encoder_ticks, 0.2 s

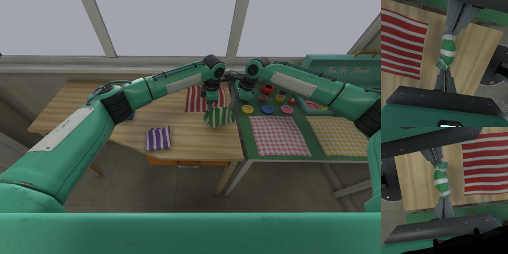R joints 78 42 -84 87 92 -76 -48, 656 -198 879, 0 27 -96, 100 3 1, 2. L joints 76 1 -80 65 74 -90 -25, 651 -94 877, 0 -4 -100, -100 -3 0, 4. Torso joints 612. Base. Head 0 52. Camera 132 -2 1395, 61 0 -79, 0 -100 0
2932,2521,1087,3037,3095,1187,1498,2,2910,2057,1139,2790,2885,1019,1760,4,612,0,0,2048,2047,2639

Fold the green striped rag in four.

2924,2528,1085,3053,3088,1195,1508,2,2901,2063,1136,2810,2880,1021,1773,6,612,0,0,2048,2047,2639
